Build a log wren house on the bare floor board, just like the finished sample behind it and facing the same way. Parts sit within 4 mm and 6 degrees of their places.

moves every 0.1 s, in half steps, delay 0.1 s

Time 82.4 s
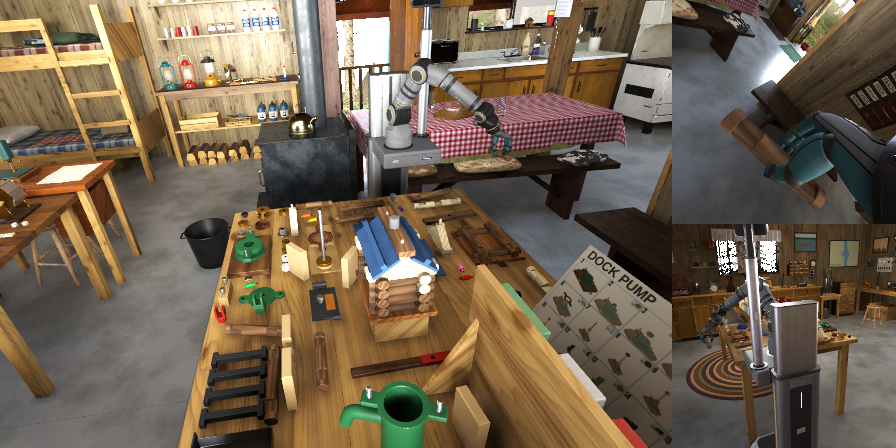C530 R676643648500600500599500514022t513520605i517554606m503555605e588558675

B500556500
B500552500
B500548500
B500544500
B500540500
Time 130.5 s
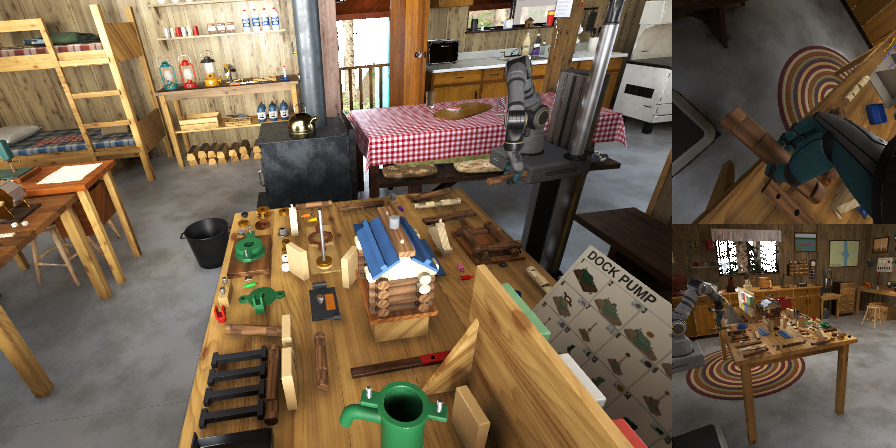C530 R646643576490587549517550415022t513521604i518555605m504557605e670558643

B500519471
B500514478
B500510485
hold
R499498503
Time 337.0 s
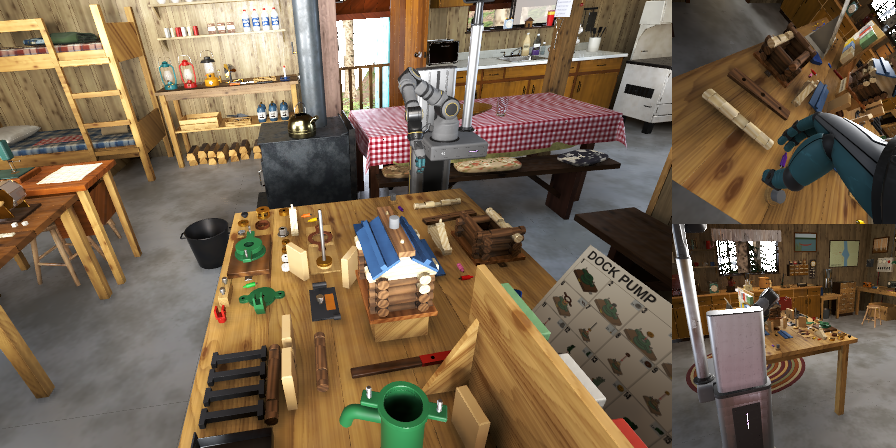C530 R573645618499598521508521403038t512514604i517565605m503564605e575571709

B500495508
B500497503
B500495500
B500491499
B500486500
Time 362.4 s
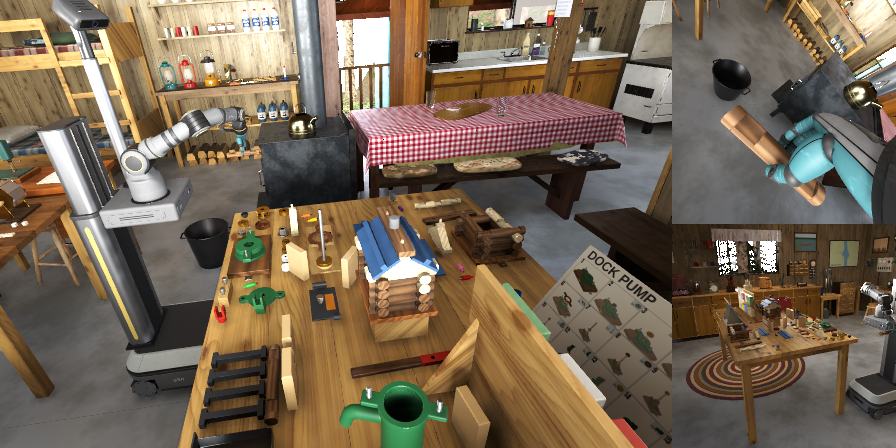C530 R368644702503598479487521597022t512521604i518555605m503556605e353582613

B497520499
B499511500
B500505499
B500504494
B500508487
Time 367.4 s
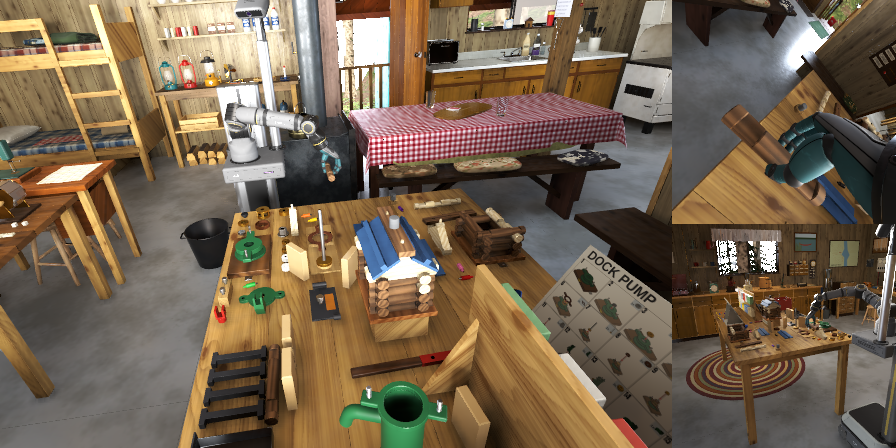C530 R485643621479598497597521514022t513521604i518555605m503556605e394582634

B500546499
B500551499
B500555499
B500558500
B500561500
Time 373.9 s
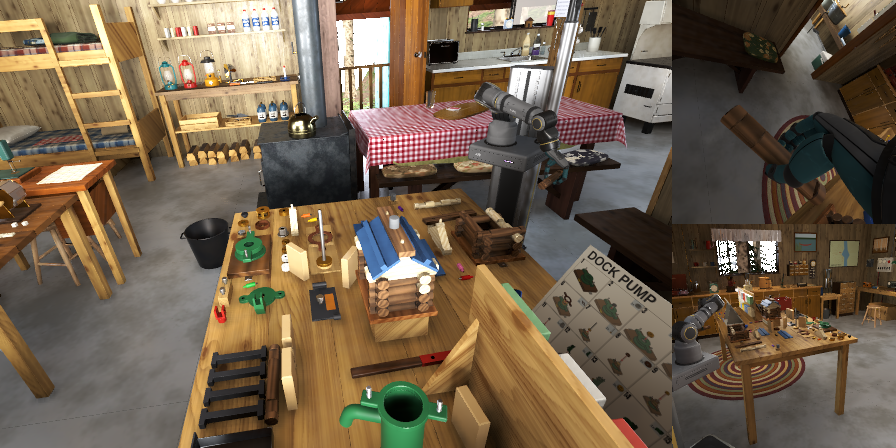C530 R680644566487598517560521422022t513521604i518555605m504556605e648582651

B504551421
B503548425
B503546429
B503543434
B502539439
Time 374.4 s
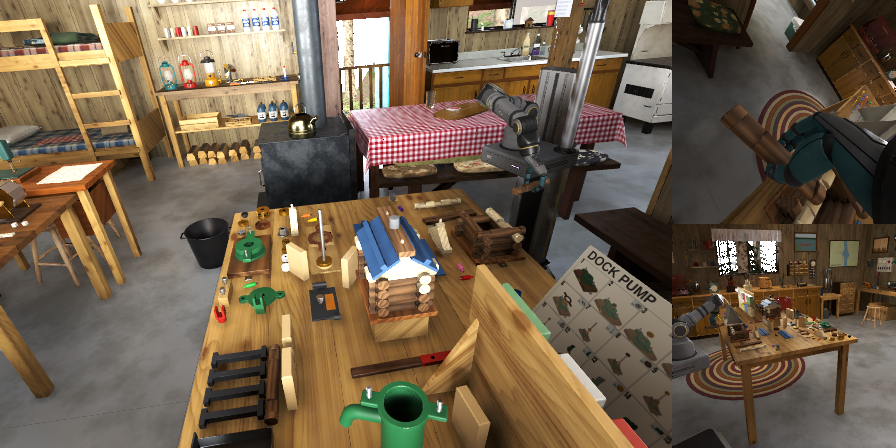C530 R655643554492598519535521409022t513521604i518555605m504556605e648582646

B501535445
B501531451
B501528458
Rt502514497i499491498 B501523464
B501519471
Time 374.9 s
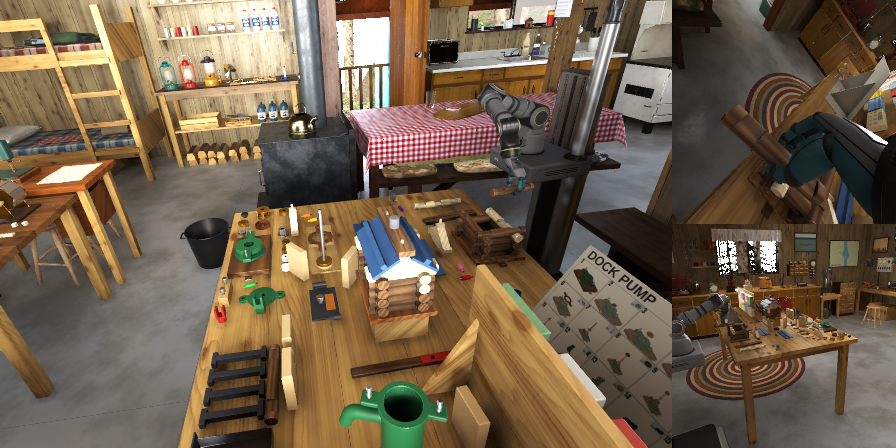C530 R639644551496598521519521404022t513521604i518555605m504556605e648582643

B501514478
B500509486
hold
hold
hold
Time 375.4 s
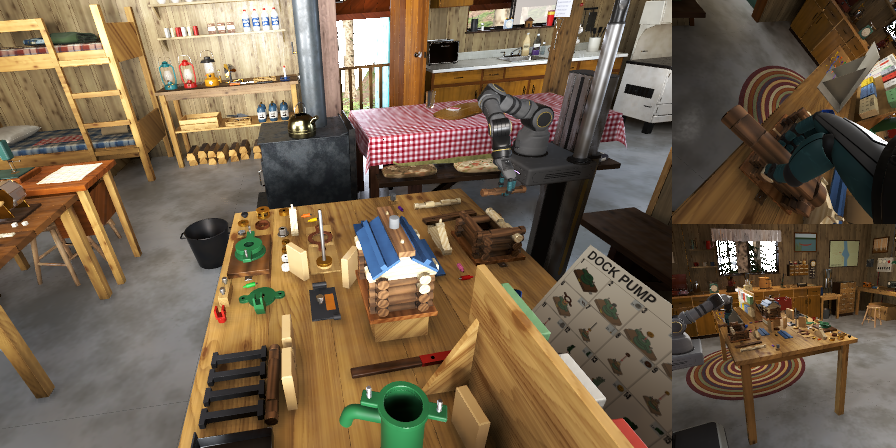C530 R635643551497598521515521403022t513521604i517555606m504556605e647582642

hold
hold
B507502498
B521507495
B536512492
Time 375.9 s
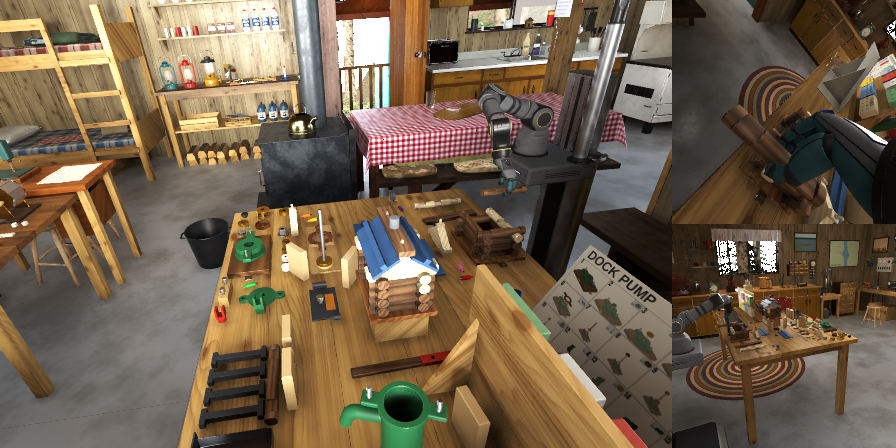C530 R633643551496598521514521403022t513521604i517555606m504556605e644582641

B544514491
B541513491
B530510493
B514505497
hold
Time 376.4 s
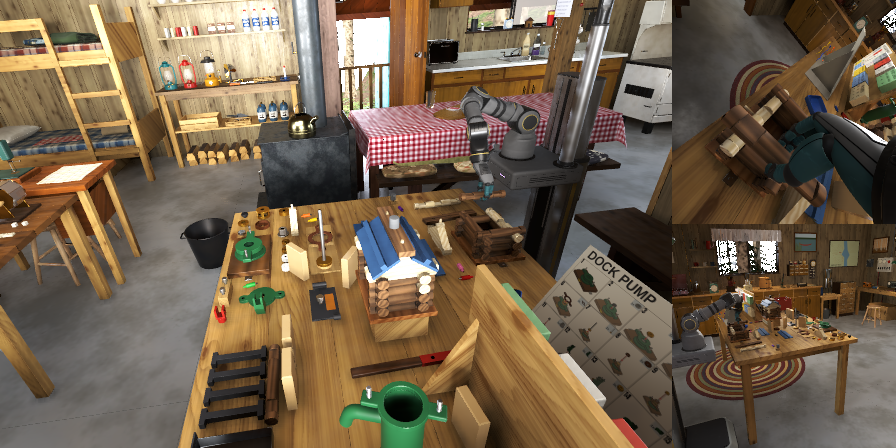C530 R612644544498598521512521403022t513521604i517555606m504556605e628582635

hold
hold
hold
hold
hold
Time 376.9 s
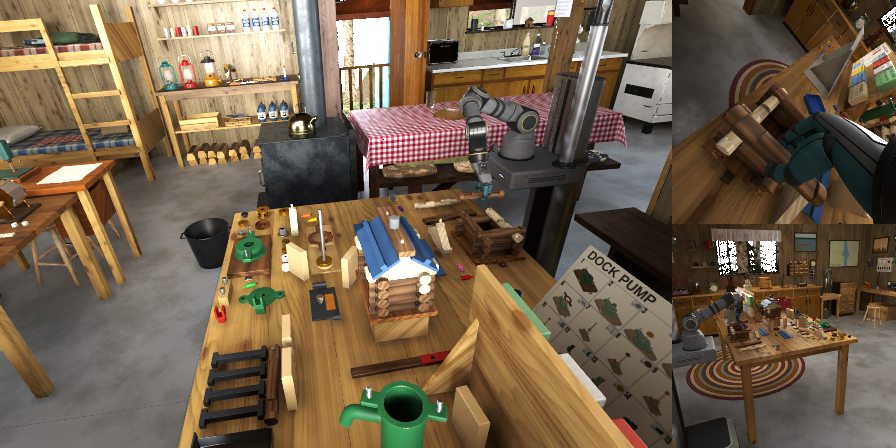C530 R613644544497598521512521403022t513521604i517555606m504556605e628582635

R501518497499500498500
R501538493500500496500
R502550488
R502548490500500496500
R501532493
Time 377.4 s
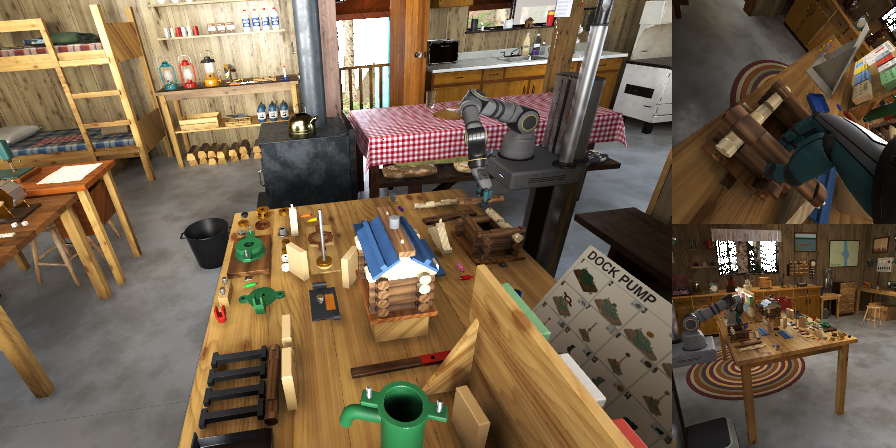C530 R613651543500598521512521403022t513521604i517555606m504556605e627585633

R501518497
Rt500514496m500496498
R501500502
hold
hold
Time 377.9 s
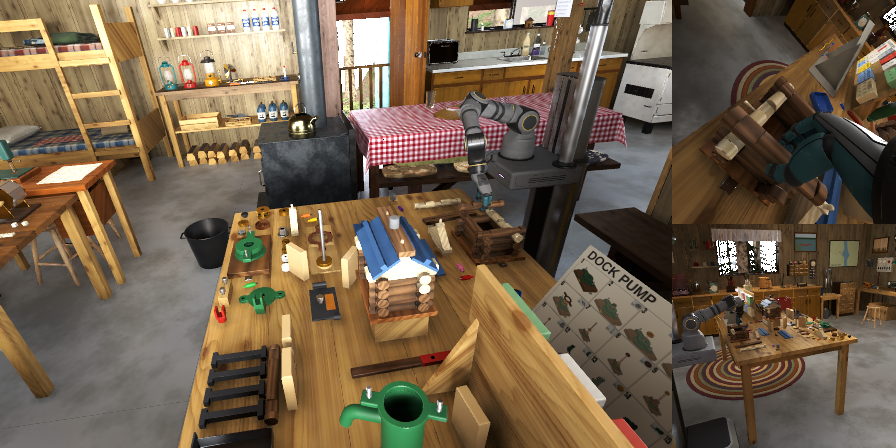C530 R613652542500598521512521403022t512521604i517556606m504557604e627587632

hold
hold
R500498504
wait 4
R501508502499500498500
R501518502498502496500
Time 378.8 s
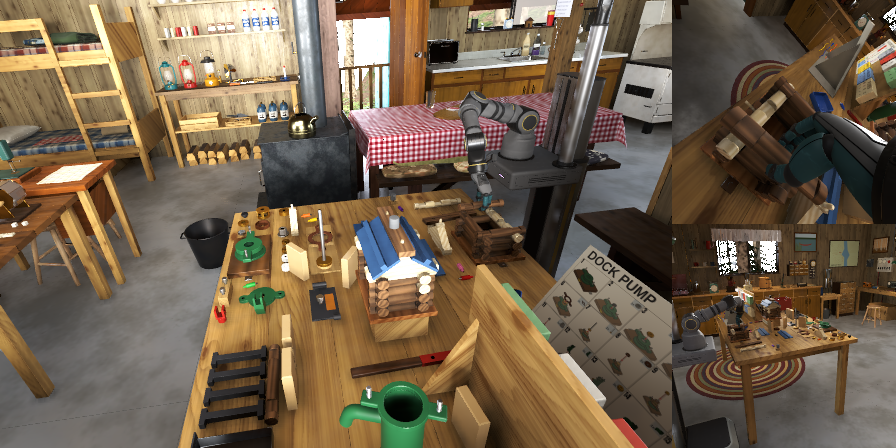C530 R613652543500598521512521403022t512521604i517556606m504557604e627587632

R499526503498504496500
R499526503
R499524503
R501522502
R501518502
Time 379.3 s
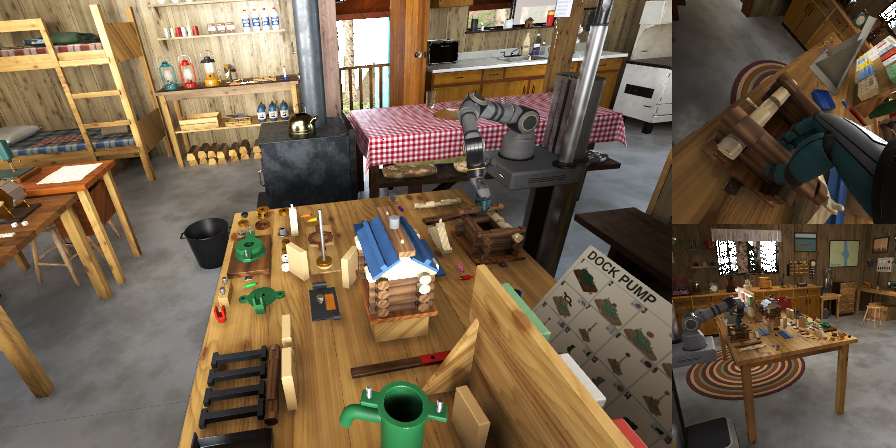C530 R613657543502598520511520403022t512521604i517556606m504557604e626589632

R501516502
hold
R499506503
hold
R499500503
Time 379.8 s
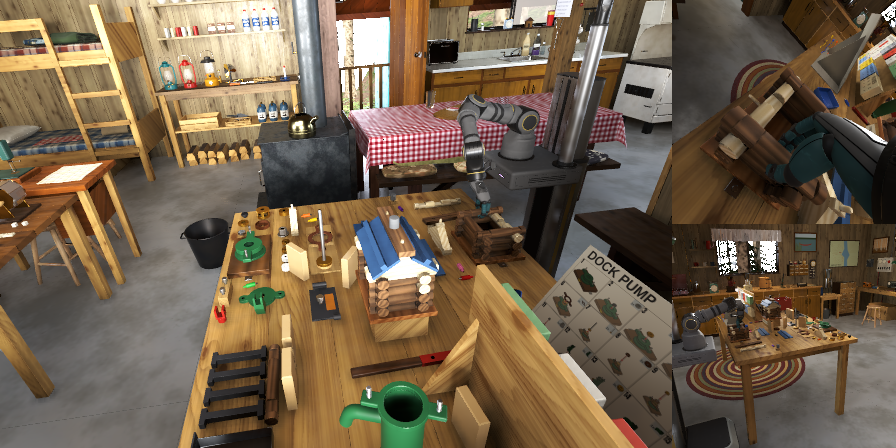C530 R613660543502598520511520403022t512521604i517556606m504557604e626590632

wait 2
Rt501507499i500495499m500498500
Rt500499500i500499500m500499500
Ri500501500m500501500
Rt500499500i500502500m500502500
Rt500499500i500502500m500503500
Rt500498500i500503500m500503500
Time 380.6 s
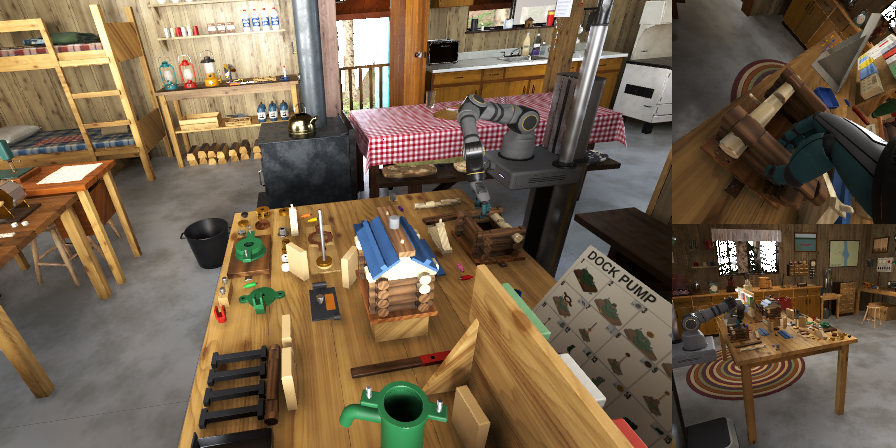C530 R613660543502598520511520403026t512519604i518558606m504559605e626590632

Rt500492500i500509500m500508500
Rt500493500m500506500
hold
Rm500502500
hold
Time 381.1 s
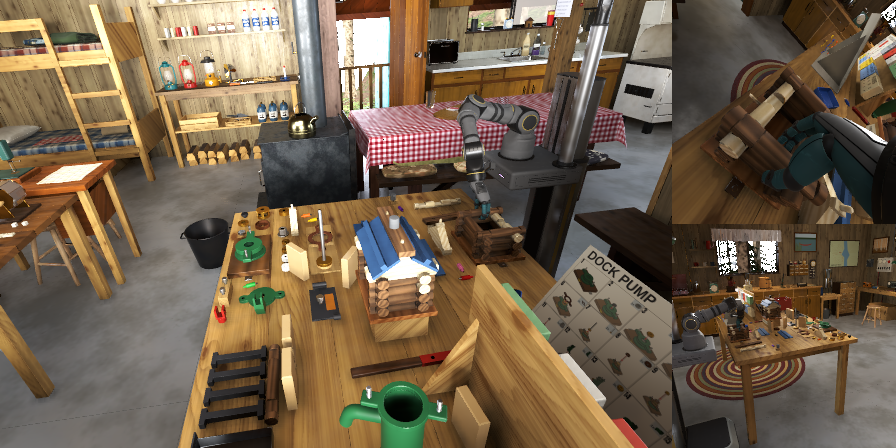C530 R613660543502598520511520403042t512512604i518567606m504566605e626590632

hold
R501488502
R501466502
R497448508498510501500
R491438519499524503500e510456528
R485444532498544505500
R480458545499560507500
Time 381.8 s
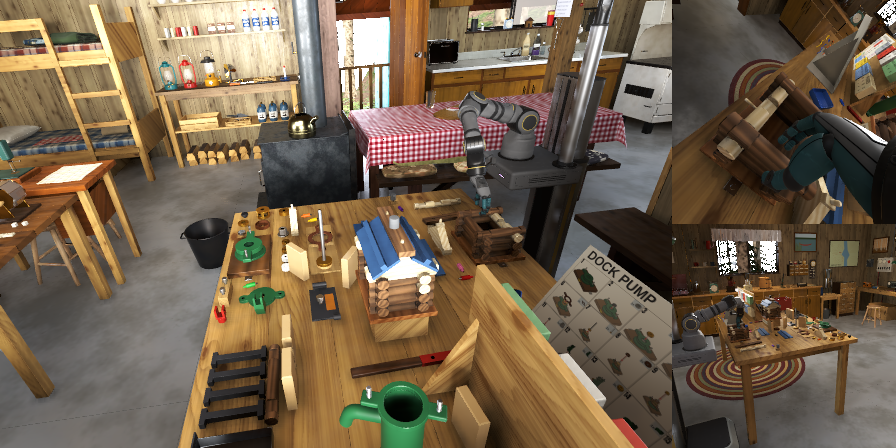C530 R612652545503598519501519402042t512512604i518567606m504566605e627583635

R477476553499572507500
R475490558497578508500
R471496560498582510500
R471498560499584509500e563422500
R472498562500584511500e563432489
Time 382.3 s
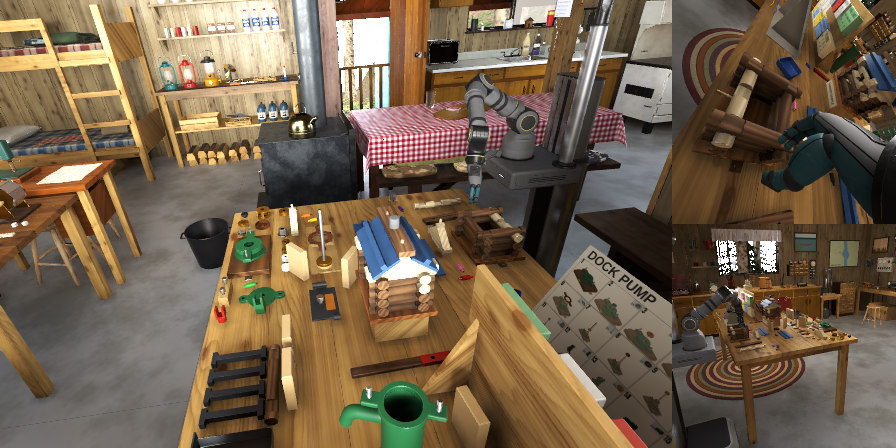C530 R608649554506599516456517412042t512512604i518567606m504566605e637566640

R471498560502586510500
R472498562502586510500
R471498560504586509500
R471498560504586509500
R471498560507584510500
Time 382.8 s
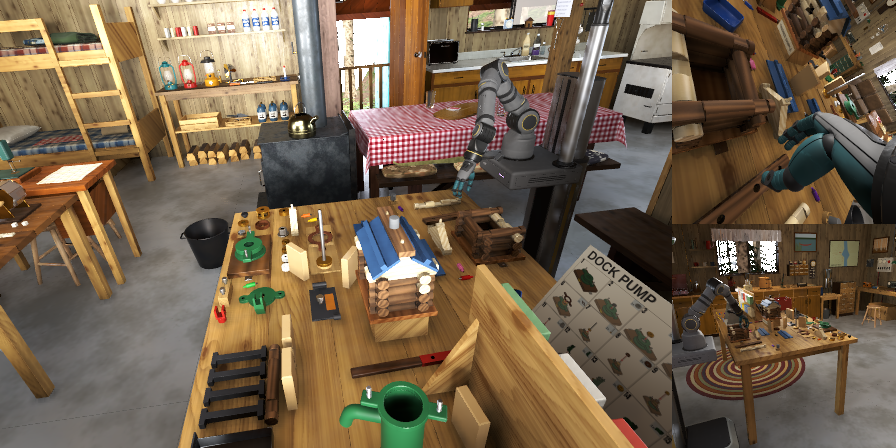C530 R602649567509599513411514456042t512512604i518567606m504566605e647558636

R471498560508584510500
R471498560509584507500
R471498560509586507500
R471500560510586504500e485520480
R471500560510586504500e479526481
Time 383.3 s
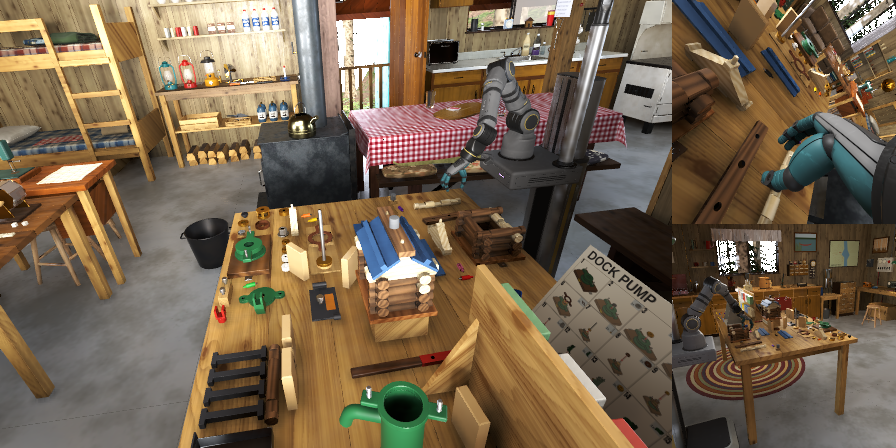C530 R597649578512598513401510512042t512512604i518567606m504566605e648558631

R471500560512584502500
R471500560512584502500
R471500560511584500500
R472500562513584499500
R472500562512584497500
